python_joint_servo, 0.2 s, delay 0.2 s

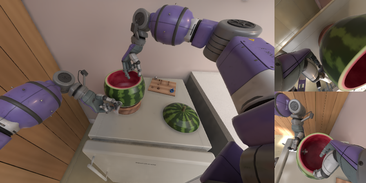R joints 132 52 -98 78 113 -85 3, 520 -257 197, -52 4 -85, 76 47 -45, 32, tips 15 14 124, 15 79 126, 6 43 74, -10 40 66. L joints 100 11 -77 62 120 -84 94, 461 -130 114, -68 -73 -6, -6 -3 100, 7, tips 15 -32 124, 15 -64 125, 6 -45 63, -10 -43 56. Torso joints 413. Base. Head -33 41. Camera 163 -46 452, 63 -41 -66, -55 -84 0
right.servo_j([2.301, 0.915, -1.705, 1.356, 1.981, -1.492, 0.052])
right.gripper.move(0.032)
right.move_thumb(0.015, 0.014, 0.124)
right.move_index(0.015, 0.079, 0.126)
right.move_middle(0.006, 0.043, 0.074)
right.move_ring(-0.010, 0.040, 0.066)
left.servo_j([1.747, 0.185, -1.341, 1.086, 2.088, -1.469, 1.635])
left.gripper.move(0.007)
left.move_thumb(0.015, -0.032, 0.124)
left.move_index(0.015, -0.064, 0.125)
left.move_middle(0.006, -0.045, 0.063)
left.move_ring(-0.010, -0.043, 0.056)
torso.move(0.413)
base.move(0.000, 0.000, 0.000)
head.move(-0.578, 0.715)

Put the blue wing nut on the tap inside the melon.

right.servo_j([2.423, 1.047, -1.747, 1.533, 1.713, -1.504, 0.114])
right.gripper.move(0.031)
right.move_thumb(0.015, 0.015, 0.124)
right.move_index(0.015, 0.078, 0.126)
right.move_ring(-0.010, 0.041, 0.065)
left.servo_j([1.748, 0.185, -1.341, 1.087, 2.089, -1.469, 1.636])
left.gripper.move(0.000)
left.move_thumb(0.017, -0.043, 0.121)
left.move_index(0.017, -0.052, 0.122)
